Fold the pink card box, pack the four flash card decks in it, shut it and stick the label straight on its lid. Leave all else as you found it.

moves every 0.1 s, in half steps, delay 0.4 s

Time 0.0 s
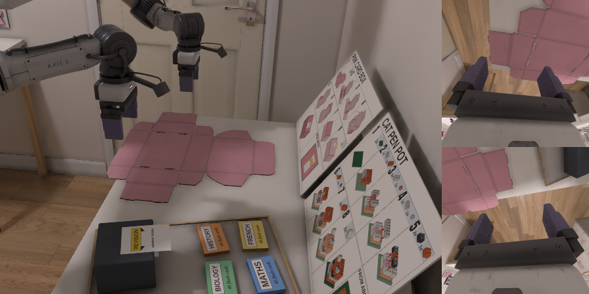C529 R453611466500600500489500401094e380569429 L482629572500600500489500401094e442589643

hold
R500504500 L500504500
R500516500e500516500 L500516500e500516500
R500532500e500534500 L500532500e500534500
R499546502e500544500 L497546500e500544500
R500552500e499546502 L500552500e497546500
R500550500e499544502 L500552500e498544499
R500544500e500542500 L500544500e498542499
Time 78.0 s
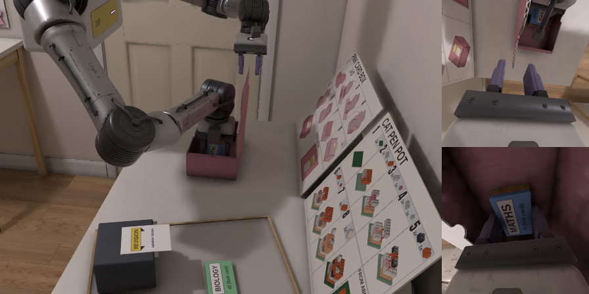C529 R505658517499600500599501486054e458608450 L527613558496590456401502514036e502583654

hold
R497454500
R494414495500500500503
R491416464
R483442432
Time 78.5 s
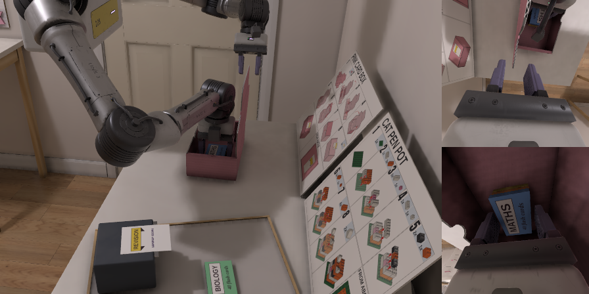C529 R505658517500600500599500486066e458608450 L527613558496590456401502514036e502583654

R476472409
R477494399
R482504395
R486504393
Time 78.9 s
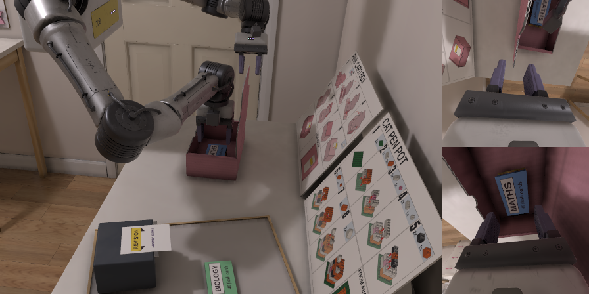C529 R503642509500600500599500486069e457600442 L528613558496590456401502514036e502583654

R492504393500496500500
R499506393500494500500
R507506395500492500500
R513508395500492500500
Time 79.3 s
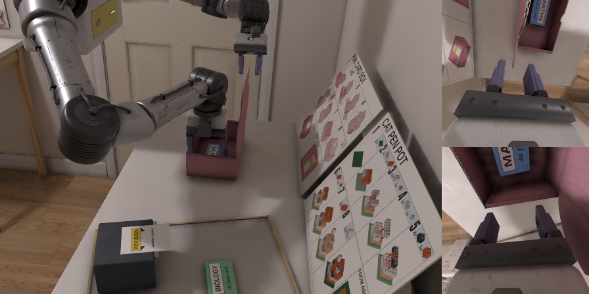C529 R499642487500600500599500486069e442592428 L527613558496590456401502514036e502583654

R517508393500490500500
R517506393500490500500
R517506396500490500500
R517508396498490499500e489480491
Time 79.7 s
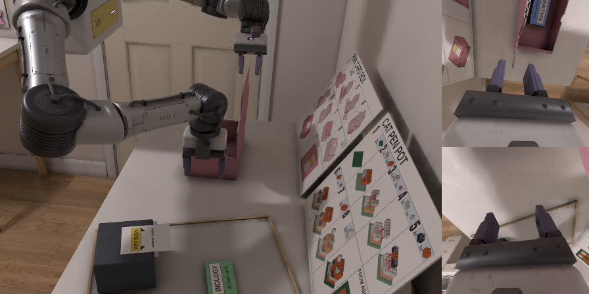C529 R500643464500600500600500492069e432584420 L527613558496590456401502514036e502583654

R517508396498490499500e495482493
R516506395500490500500
R519506394500490500500
R519506394498490499500
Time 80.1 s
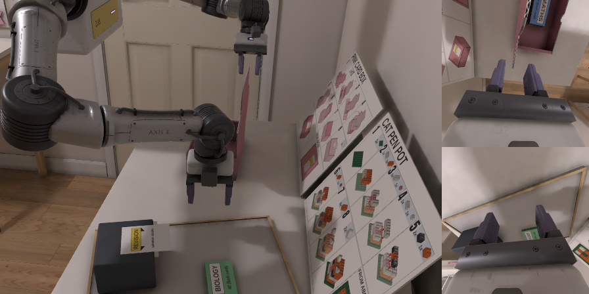C529 R504645441500600501600500500069e428579418 L527613558496590456401502514036e502583654

R517508396498488499500
R517506403498490499500
R512504440498494499500
R504502480
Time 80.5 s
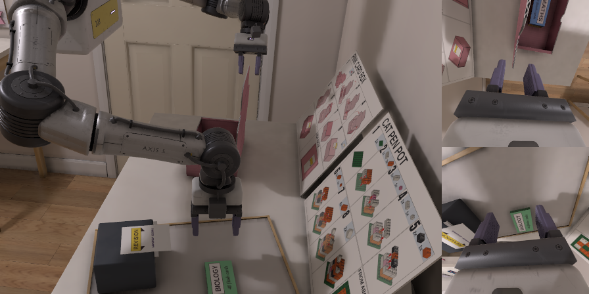C529 R507646417500600501600500507069e429578418 L527613558496590456401502514036e502583654

hold
R500500503499500502500
hold
hold
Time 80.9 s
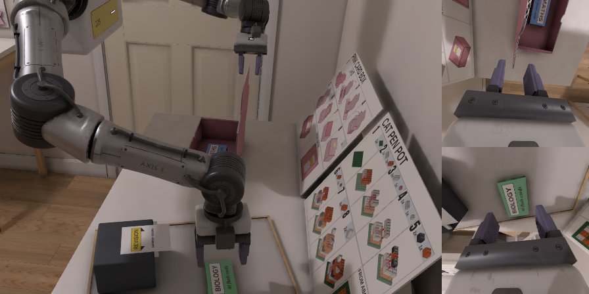C529 R510647404500600500599500512069e432579419 L527613558496590456401502514036e502583654

R500534500
R500564500
R499570504500498500500
R500554503500498500497
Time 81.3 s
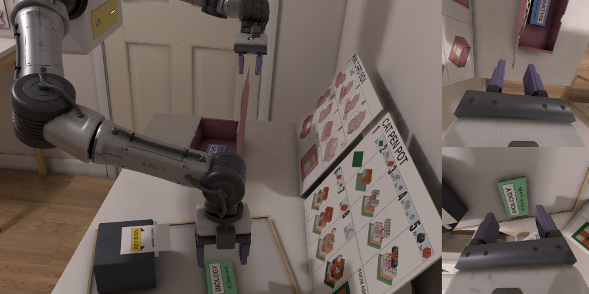C529 R510647404499600500599501512069e432579419 L527613558496590456401502514036e502583654

R501532498
R501514498
hold
hold
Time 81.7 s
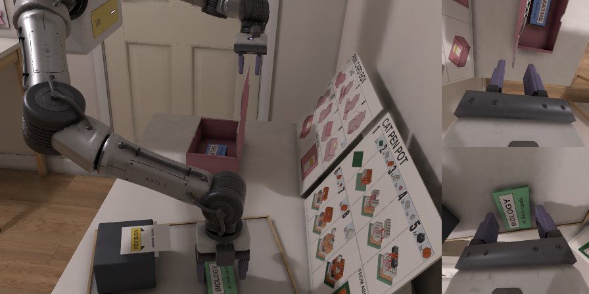C529 R510660404499600500599501513069e436585422 L527613558496590457401502514036e502583654

R500500500501500498497
hold
R500500500500500500497
hold
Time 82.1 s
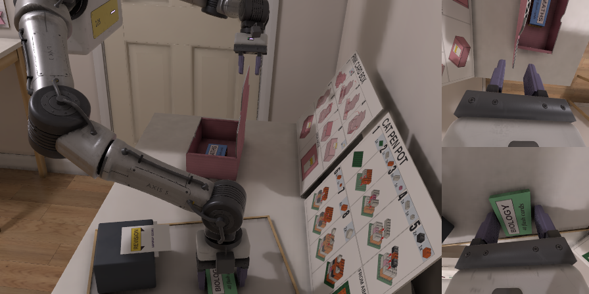C529 R510662404499600500599501513066e436586423 L527613558496590456401502514036e502583654

R500500500500500500497
hold
R500500500500500500497
hold
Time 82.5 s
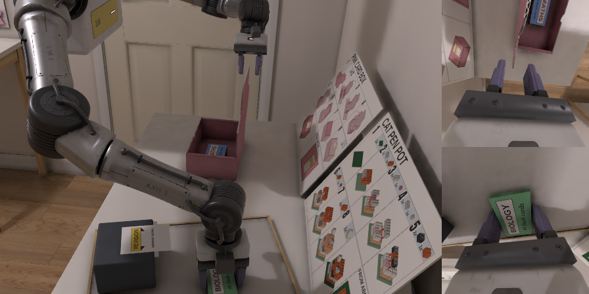C529 R510662404500600500599500513060e436586423 L527613558496590456401502514036e502583654

R500498500500500500497
hold
R500500500500500500497
hold
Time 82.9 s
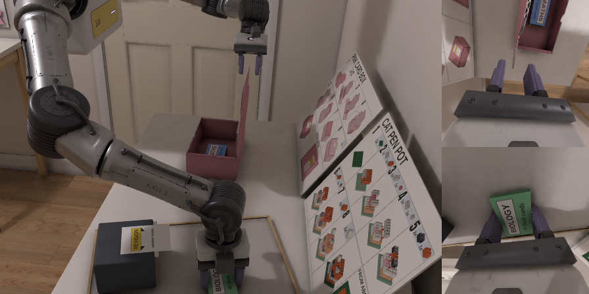C529 R510662404500600500599500513054e436586423 L527613558496590456401502514036e502583654

hold
R500470500500500500497
R500438503
R497420516498502499500
R493424541500504500500e472458477
R487448570502506501500e475468483
R485474591502508501500e479486491
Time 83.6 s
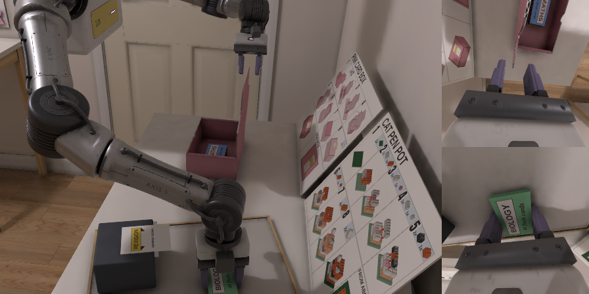C529 R510658404500600500599500513054e434583421 L527613558496590457401502514036e502583654

R482492601500510500500e485498496
R483498604500510500500e491500498
R484498603502510501500e502504501
R485498601502510501500
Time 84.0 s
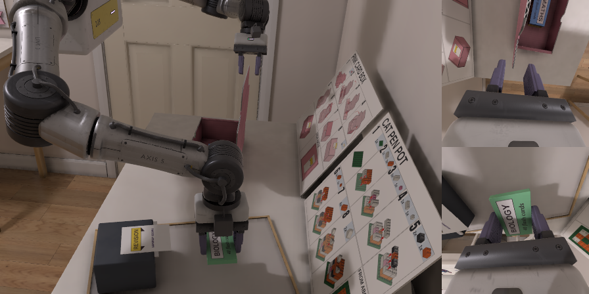C529 R508645412500600500599500511054e430577418 L527613558496590456401502514036e502583654

R484496603500510500500
R484496603500510500500
R484498603502510501500
R485498601502508501500
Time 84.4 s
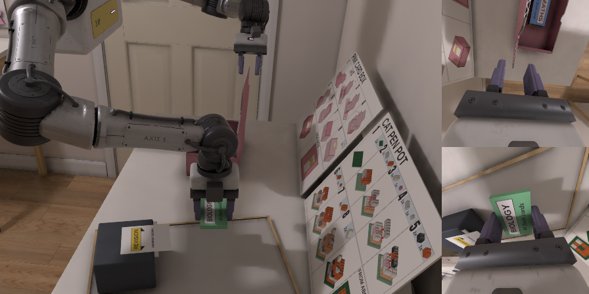C529 R505643434500600500600500503054e427577417 L527613558496590456401502514036e502583654

R485496601500508500500
R485496601500510500500
R482496601502510501500
R483496594502508501500
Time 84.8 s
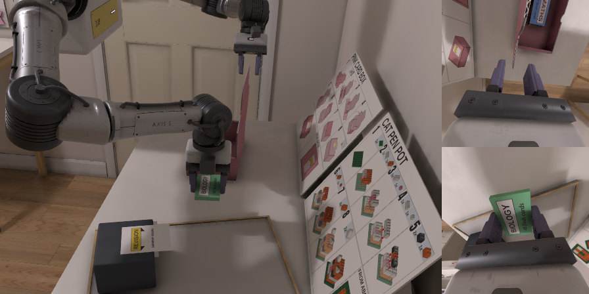C529 R501642460500600500600500495054e432582420 L527613558496590456401502514036e502583654

R491498559500506500500
hold
hold
hold
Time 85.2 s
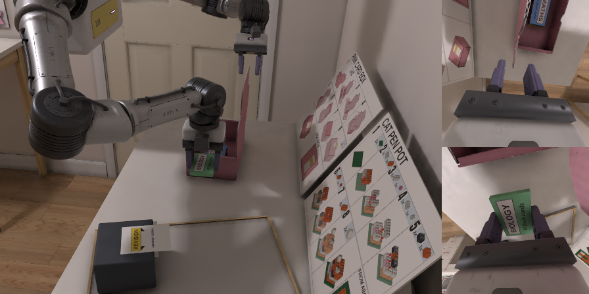C529 R497641482500600500599500488054e440590426 L527613558496590457401502514036e502583654

R511500540
R521500582e559530545
R526502601
R526504595
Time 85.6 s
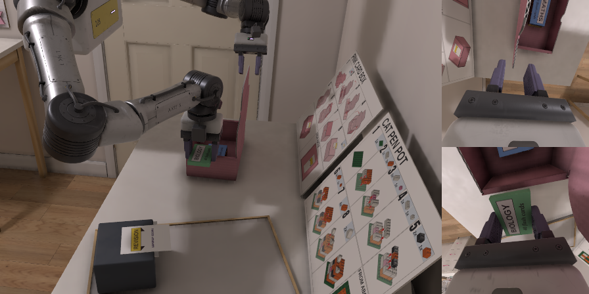C529 R496641486500600500599500486054e441591427 L527613558496590456401502514036e502583654

R522512587
R521526576
R517546549
R509560520
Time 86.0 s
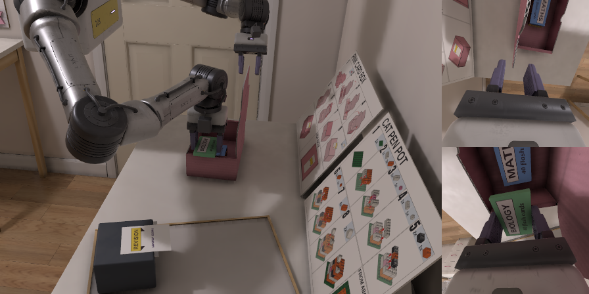C529 R501642503500600500599500486054e454598439 L528613558496590457401502514036e502583654

R502552504
R500534500501500498512
R501516498
hold
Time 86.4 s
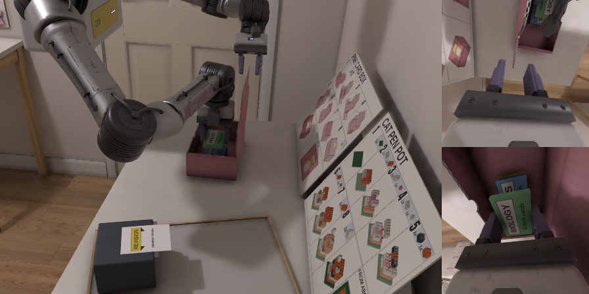C529 R505647516500600500599500486054e460604448 L527613558496590457401502514036e502583654

hold
hold
hold
hold
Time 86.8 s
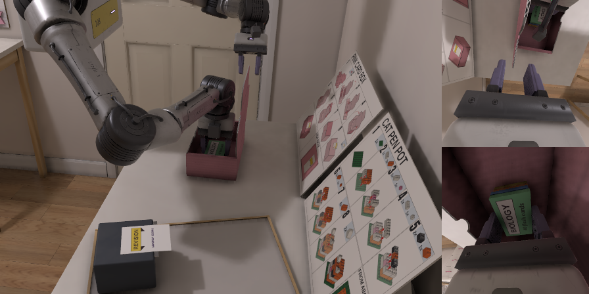C529 R505655517500600500599500486054e459607449 L527613558496590456401502514036e502583654

hold
R496456499502500501500
R492412494503500500497 L500500500500500503500
R493402471508500499500 L501498498
R489414450516500500500
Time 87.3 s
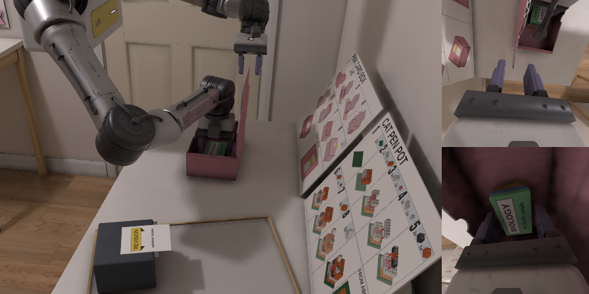C529 R505655516500600500599500486066e459607449 L527613558496590456401502514036e502583654

R484424433520500498500 L498500499499500502500
R484430425524500496497
R488434423525500497500 L500500500
R495436424525500497497 L500500500502500501500
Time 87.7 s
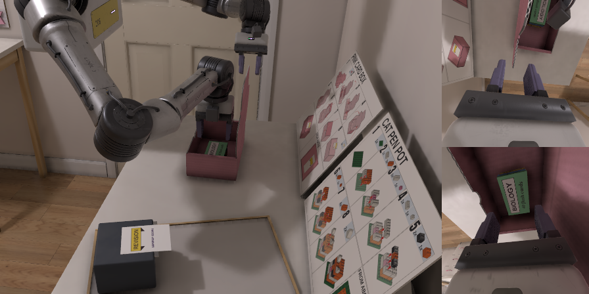C529 R503639512501600505599500486066e459601444 L528613558495590457401501514036e502583654

R518440430527500496500
R548448438527500496497
R578462455525500497500
R589476472521500496497
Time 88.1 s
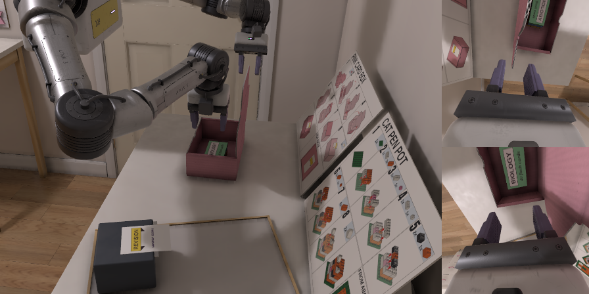C529 R500624496503597522599500486058e446590429 L527613558494590456401500514036e502583654

R560490489513500497500
R521498496503500500497
R500502500500500500500
R499502502500500500497 L500500500
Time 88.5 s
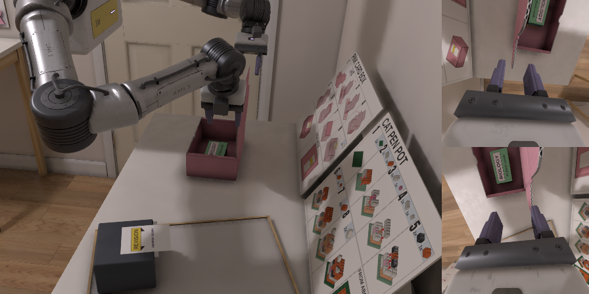C529 R515613484506591542599500486052e442584424 L527613558494590457401500514036e502583654

hold
R500500500500500500497
R500500500 L501498498
R500500500500500500497 L503498500
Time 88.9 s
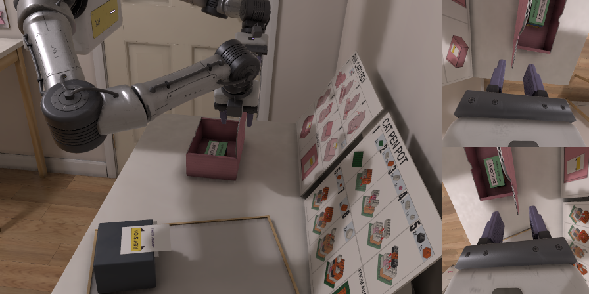C529 R517613483506590544599500486046e444584425 L527613558494590457401500514036e502583654

hold
R500500500500500500496
hold
hold
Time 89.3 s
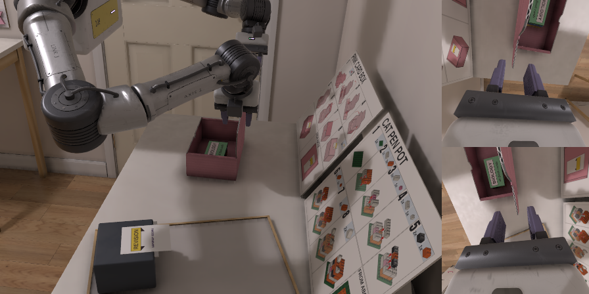C529 R517613483506590544599500486040e444585425 L528612558494590457401500514036e502583653

R501522511500500500497 L499522489500500500497
R502544520500500500495 L498544477
R501554524499500502497 L494554472
R502550523497500500495 L496550473
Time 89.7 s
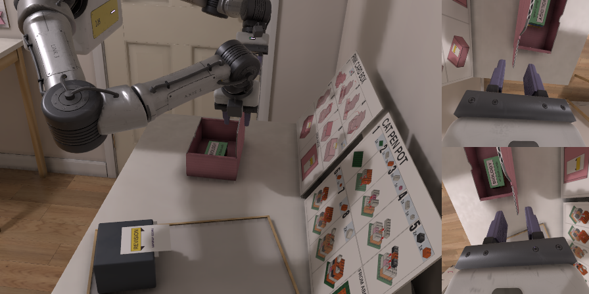C529 R517613483506590544599500486036e444585425 L528612558494590457401500514036e502583653

R503540518 L498540480500500500495
R503528513500500500495e502506504 L499528486
R502514507 L499514492498500499495
R502502501501500498495
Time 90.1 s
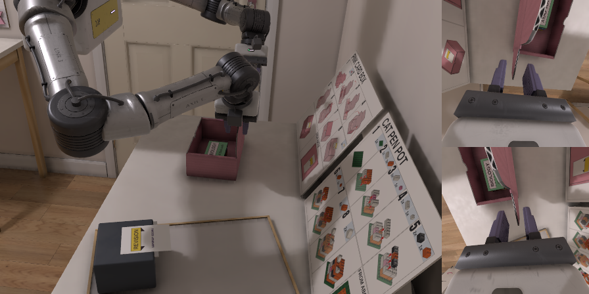C529 R518622488505590543599501486026e444588427 L527621553493590457401500514033e502586650

L499500502500500500495
R499500502500500500495
L500500500500500500495
R500500500500500500497
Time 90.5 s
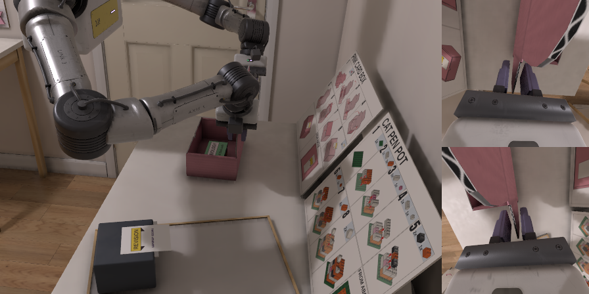C529 R518627490506590544599500486016e445590429 L527626550494590456401500514023e501590647

L500500500500500500496
R500500500500500500497
R500500500 L500500500500500500497
hold
